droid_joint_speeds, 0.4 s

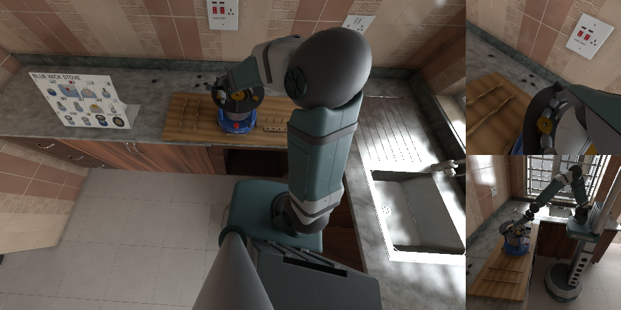R joints -36 24 112 6 28, 508 358 252, -11 27 -96, 97 24 -4, 11, tips 6 29 105, 20 66 108, 6 45 63. Torso joints 784. Base. Head 12 67. Camera -3 185 831, 38 8 -92, 20 -98 0

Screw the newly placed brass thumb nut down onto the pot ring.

[0.00, 0.01, -0.01, 0.00, 0.00, 0.78, 0.020, -0.008, 0.002, -0.003, 0.006, 0.001, 0.000, -0.003, 0.021, 0.000, 0.000, 0.000, 0.000, 0.00, 0.00]
